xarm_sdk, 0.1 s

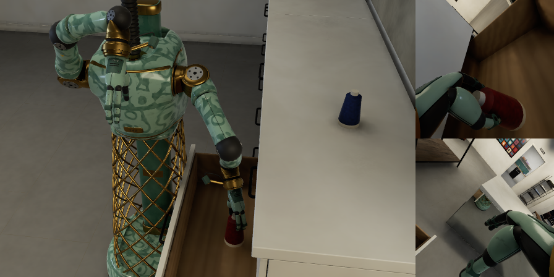R 387 62 1077, 0 0 -100, 100 0 0, 81, tips 13 -10 103, 18 89 104, 3 90 105. L 184 331 547, 0 1 -100, -87 -50 -1, 40, tips 13 -13 104, 17 -66 105, 3 -65 105. Camera 1272 376 1631, -81 -10 -57, -13 99 1
right.set_servo_cartesian([387.4, 62.5, 1077.1, -179.9, 0.1, 90.1])
right.set_gripper_position(850)
right.move_thumb(12.6, -10.3, 103.3)
right.move_index(17.8, 89.0, 104.3)
right.move_middle(3.4, 89.6, 105.3)
left.set_servo_cartesian([184.4, 330.8, 547.1, -179.6, 0.1, -60.1])
left.set_gripper_position(419)
left.move_thumb(12.7, -13.0, 104.3)
left.move_index(17.3, -65.9, 105.3)
left.move_middle(3.0, -64.7, 105.4)

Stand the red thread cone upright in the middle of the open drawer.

right.set_servo_cartesian([387.6, 62.2, 1077.0, -179.9, 0.0, 90.1])
left.set_servo_cartesian([175.4, 337.5, 519.4, -180.0, 0.2, -57.1])
left.set_gripper_position(265)
left.move_thumb(13.9, -32.1, 100.3)
left.move_index(16.9, -52.6, 103.2)
left.move_middle(3.4, -57.7, 103.4)
